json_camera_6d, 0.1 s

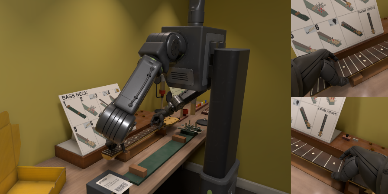R 63 183 1402, -26 95 -14, -84 -15 53, 23, tips 13 15 105, 13 64 105, 6 37 54, -8 34 49, -18 33 44. L -132 248 1114, 22 79 57, 84 16 -53, 33, tips 12 -8 104, 12 -71 105, 5 -38 53, -8 -34 48, -18 -34 44. Base. Camera 525, 3 -97 -24
{"right": {"position": [0.063, 0.183, 1.402], "rotation": [-0.480, -0.258, -0.838, -0.837, -0.150, 0.526], "gripper": 0.023, "thumb": [0.013, 0.015, 0.105], "index": [0.013, 0.064, 0.105], "middle": [0.006, 0.037, 0.054], "ring": [-0.008, 0.034, 0.049], "little": [-0.018, 0.033, 0.044]}, "left": {"position": [-0.132, 0.248, 1.114], "rotation": [0.506, -0.592, 0.627, 0.835, 0.155, -0.527], "gripper": 0.033, "thumb": [0.012, -0.008, 0.104], "index": [0.012, -0.071, 0.105], "middle": [0.005, -0.038, 0.053], "ring": [-0.008, -0.034, 0.048], "little": [-0.018, -0.034, 0.044]}, "base": [0.000, 0.000, 0.000]}

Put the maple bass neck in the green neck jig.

{"right": {"position": [0.066, 0.161, 1.395], "rotation": [-0.479, -0.258, -0.839, -0.838, -0.151, 0.524], "gripper": 0.009, "thumb": [0.015, 0.040, 0.098], "index": [0.016, 0.038, 0.097], "middle": [0.006, 0.038, 0.052], "ring": [-0.008, 0.035, 0.048], "little": [-0.018, 0.034, 0.043]}, "left": {"position": [-0.129, 0.227, 1.107], "rotation": [0.505, -0.592, 0.628, 0.836, 0.155, -0.527], "gripper": 0.018, "thumb": [0.015, -0.035, 0.099], "index": [0.015, -0.044, 0.100], "middle": [0.005, -0.038, 0.053], "ring": [-0.008, -0.034, 0.048], "little": [-0.018, -0.034, 0.044]}, "base": [0.000, 0.000, 0.000]}
